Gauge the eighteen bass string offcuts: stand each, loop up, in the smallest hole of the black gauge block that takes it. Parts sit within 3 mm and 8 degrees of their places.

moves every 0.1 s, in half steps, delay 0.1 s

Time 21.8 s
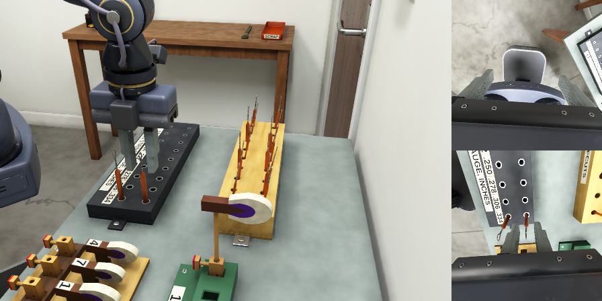C530 R469575377500600500598500482024e403472378 L422534488500600500562500422110e344472499

R547416517
R569430524
R584454529
R590474532
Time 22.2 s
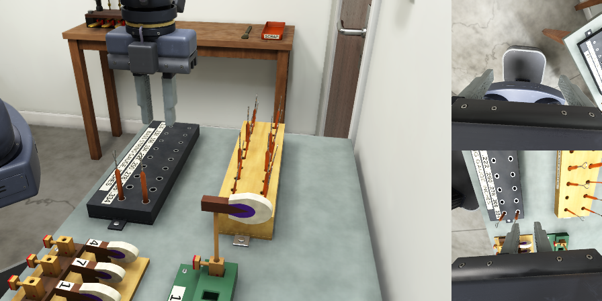C530 R481558381500600500598500482024e410473378 L421534488500600500562500422110e344472499

R594494534
R598508534e592534510
R594522532
R586534528500500498500
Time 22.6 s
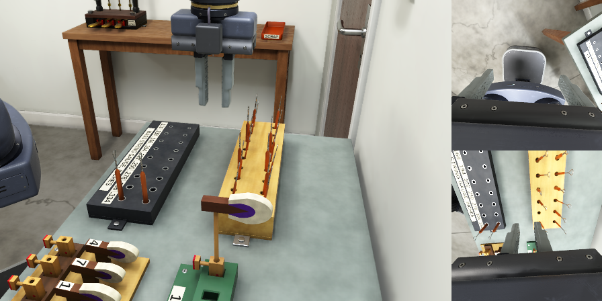C530 R502558387499600500598501482024e429480380 L422534488500600500562500422110e344472499

R578552529
R563566522
R539578515
R516580505
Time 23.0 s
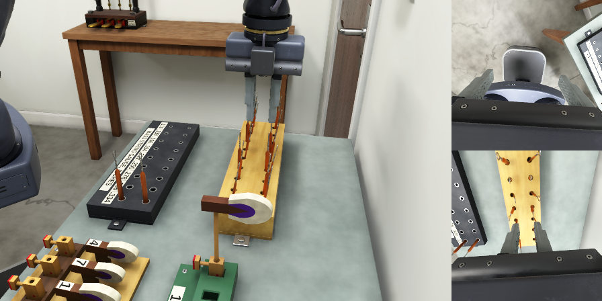C530 R518570393499600500598501482024e444490384 L422534488500600500562500422110e344472499

R500572500
R498560500
R496540500
R496524500
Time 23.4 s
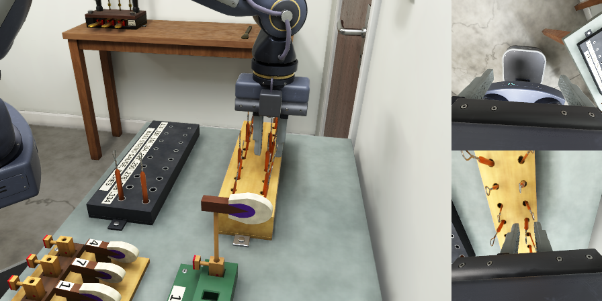C530 R519585393500600500598500482024e448493384 L421534488500600500562500422110e344472499

R496510500
hold
hold
R498498502500500500483
hold
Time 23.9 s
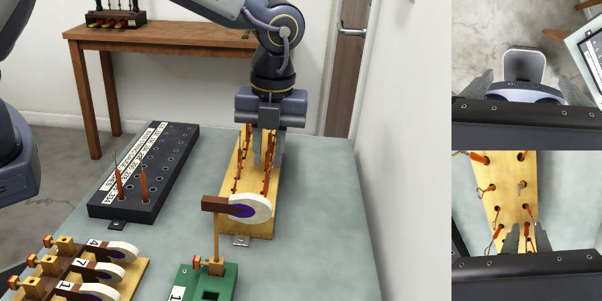C530 R519587393500600500598500482024e449494384 L422534488500600500562500422110e344472499

hold
R498496500
hold
hold
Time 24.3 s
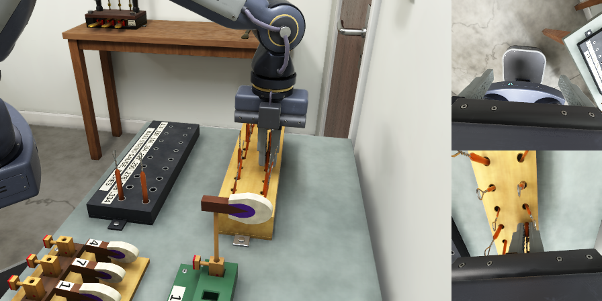C530 R519587393500600500598500482007e449494384 L422534488500600500562500422110e344472499

hold
R498498500500500500497
hold
hold
hold
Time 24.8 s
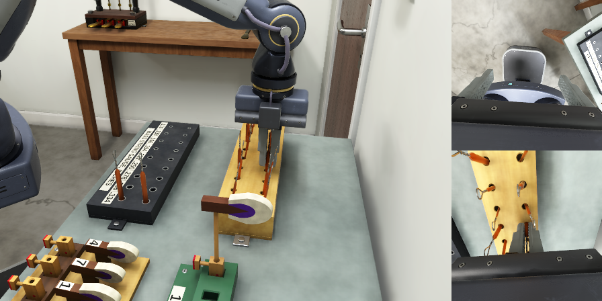C530 R519587393500600500598500482006e449494384 L422534488500600500562500422110e344472499

R498484500500500498507
R498468500
R496444502
R496424502
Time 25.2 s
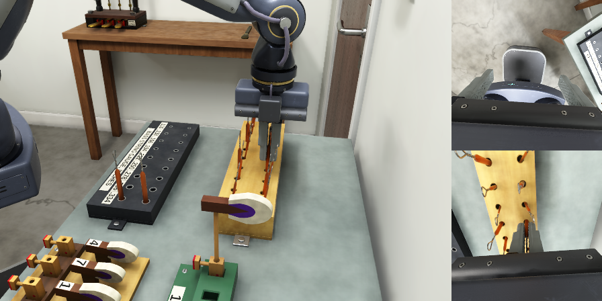C530 R519581393501600500598500482006e447492384 L422534488500600500562500422110e344472499

R494406500e476480494
R488396497
R468404496
R446420495
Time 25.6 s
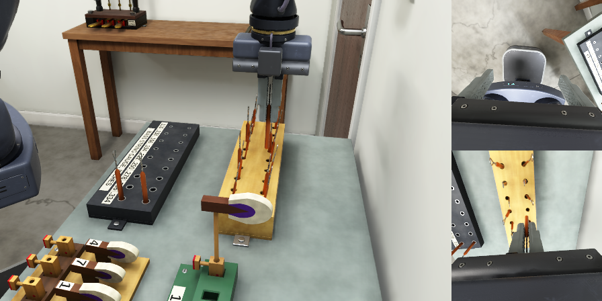C530 R516561393501600501598499482006e439486383 L422534488500600500562500422110e344472499

R422446491
R403466488
R394490489500500502500
R392506489
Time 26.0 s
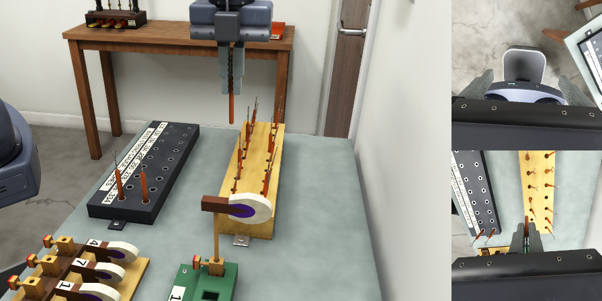C530 R497554391501600500598499482006e421477380 L421534488500600500562500422110e344472499

R395520487
R397530487
R402540490
R404552490
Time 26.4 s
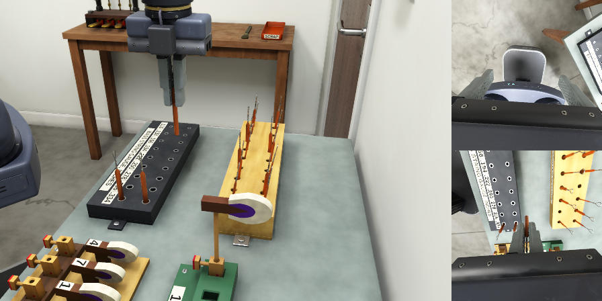C530 R476560388500600500598500482006e404472377 L421534488500600500562500422110e344472499

R414560491
R430564492
R452564495
R470556498
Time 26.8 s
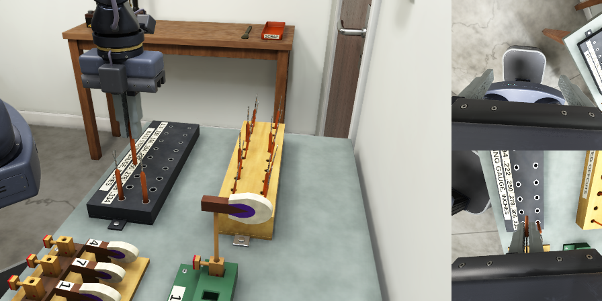C530 R461574387500600500598500482006e397471377 L421534488500600500562500422110e344472499

R486540499
R494526500
hold
hold
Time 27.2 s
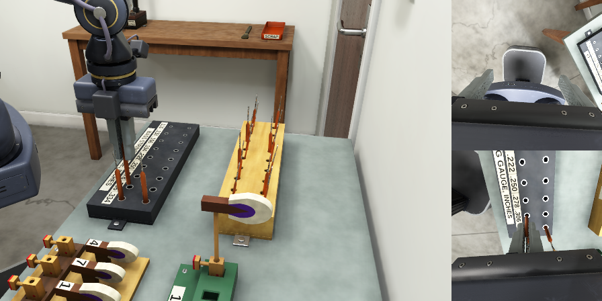C530 R460581387500600500598500482006e400472377 L422534488500600500562500422110e344472499

R498498500
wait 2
R498500500
R498502500
R498506500
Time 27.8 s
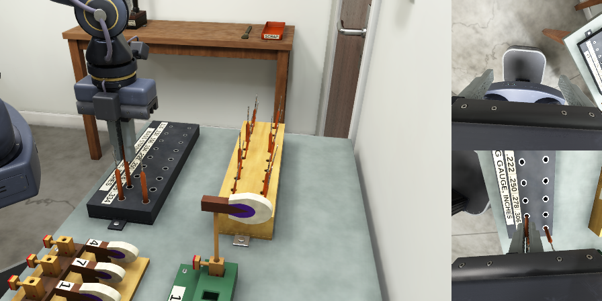C530 R460581387500600500598500482006e401472377 L422534488500600500562500422110e344472499

R498508500
R498512500
R498514500
R498516500
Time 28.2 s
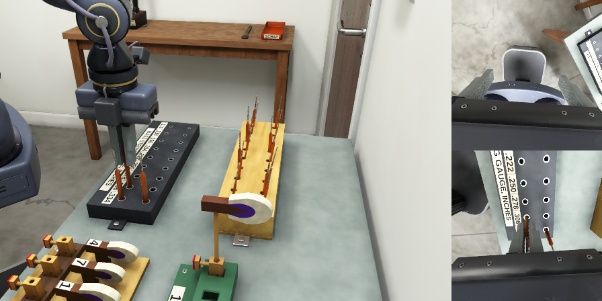C530 R460584387500600500598500482006e403472377 L422534488500600500562500422110e344472499

R498518500
R498514500
R498510500
R498504500
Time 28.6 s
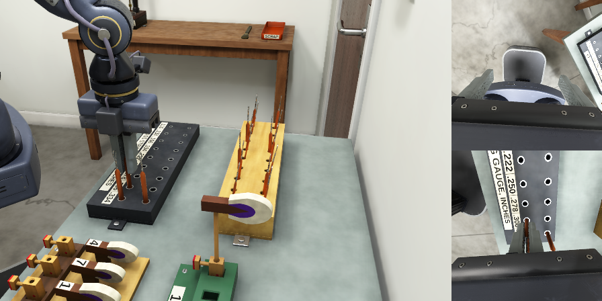C530 R460587387500600500598500482006e406473378 L422534488500600500562500422110e344472499

hold
hold
R498498500500500500518
hold
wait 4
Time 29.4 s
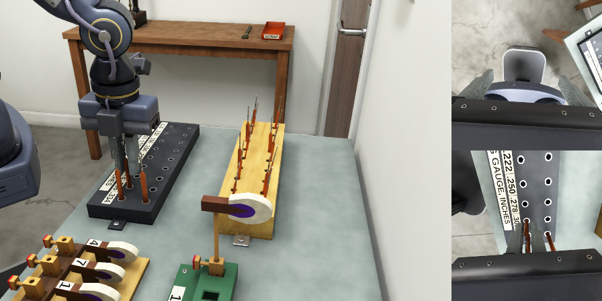C530 R460588387500600500598500482024e406473378 L422534488500600500562500422110e344472499

hold
hold
R496486500
R496468500
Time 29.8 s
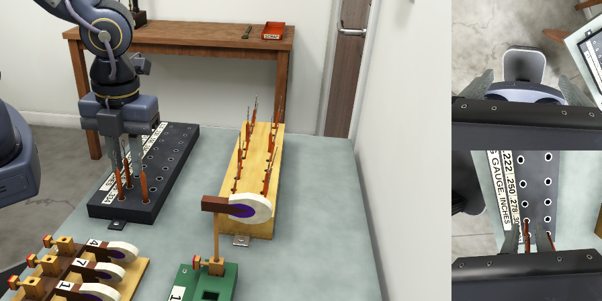C530 R460587387500600500598501482024e405472378 L422534488500600500562500422110e344472499

R498442500
R500422502
R511416511
R527418520
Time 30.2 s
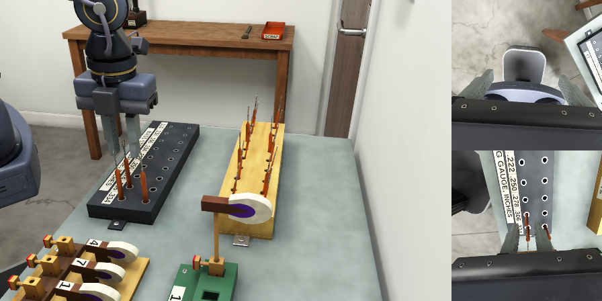C530 R460574387500600500598500482024e396471377 L421534488500600500562500422110e344472499

R552432535
R571448549
R585464557
R590478560
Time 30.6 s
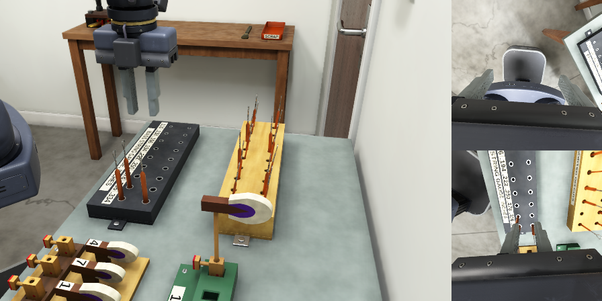C530 R473561395500600500598500482024e405473377 L421534488500600500562500422110e344472499

R592492560
R592500562500500498500
R590510560
R587520558e594540530
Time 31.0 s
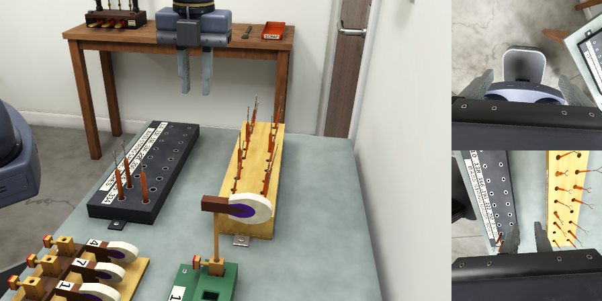C530 R493560408499600500598501482024e426478383 L422534488500600500562500422110e344472499

R583538555e592546532
R569554546e580546531
R546568533
R523578515
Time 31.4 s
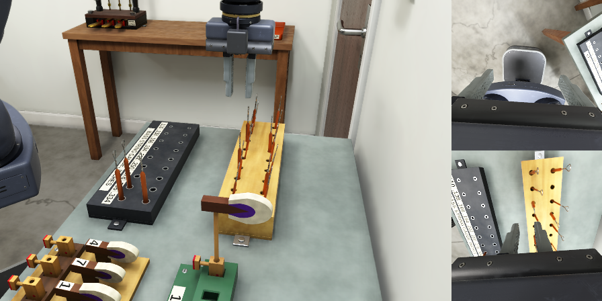C530 R510569419499600500598501482024e443487389 L422534488500600500562500422110e344472499

R506576502
R498566500
R496546500
R496528500
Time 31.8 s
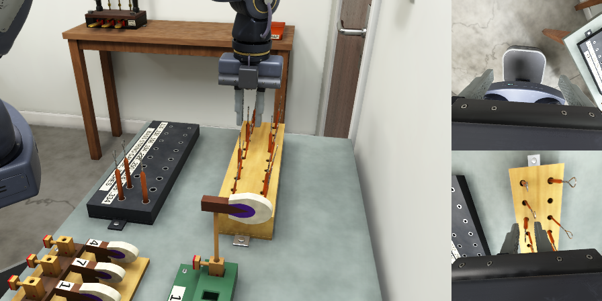C530 R512585420500600500598500482024e448491390 L422534488500600500562500422110e344472499

R498512500
hold
hold
hold
